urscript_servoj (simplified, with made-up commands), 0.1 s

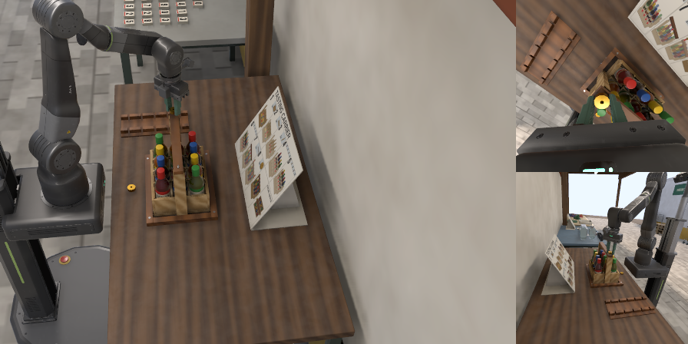R joints -36 21 97 0 62 169, 424 180 248, 0 0 -100, 73 -68 0, 26. Torso joints 484. Base. Camera 438 -1366 1500, 13 69 -71, 99 -14 4
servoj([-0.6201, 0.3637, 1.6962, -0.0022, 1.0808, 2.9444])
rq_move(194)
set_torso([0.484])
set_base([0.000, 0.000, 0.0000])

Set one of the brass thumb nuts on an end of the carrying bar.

servoj([-0.6207, 0.3653, 1.6951, -0.0023, 1.0808, 2.9439])
rq_move(170)
set_base([0.000, 0.000, -0.0002])
